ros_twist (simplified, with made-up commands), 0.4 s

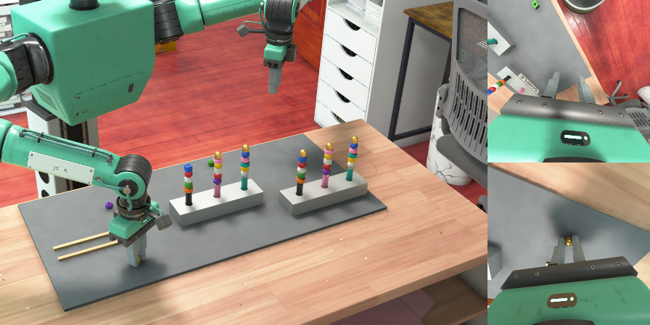R 647 -296 24, 1 0 -100, 23 -97 0, 15. L 520 254 207, 0 -1 -100, -51 86 -1, 36. Camera 1613 -985 1035, -58 60 -54, 70 71 4

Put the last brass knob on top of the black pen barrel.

right_twist: {linear: {x: -0.005, y: 0.021, z: 0.073}, angular: {x: 0.00, y: 0.00, z: 0.07}}
right_gripper: {position: 0.012}
left_twist: {linear: {x: 0.000, y: 0.000, z: 0.000}, angular: {x: 0.00, y: 0.00, z: 0.00}}
left_gripper: {position: 0.036}
